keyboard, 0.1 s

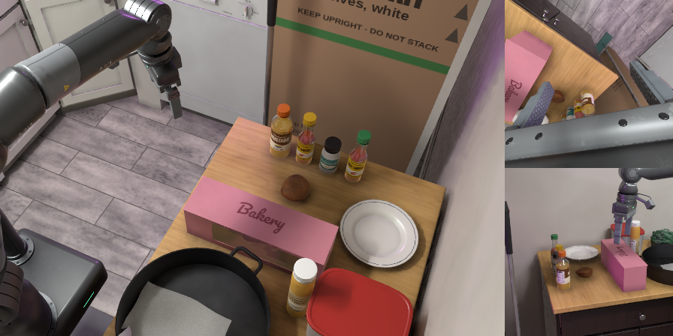R -175 834 823, 3 100 10, -48 -7 87, 110. Camera 1133, 2 80 60, 100 -2 0

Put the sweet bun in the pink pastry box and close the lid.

> x16
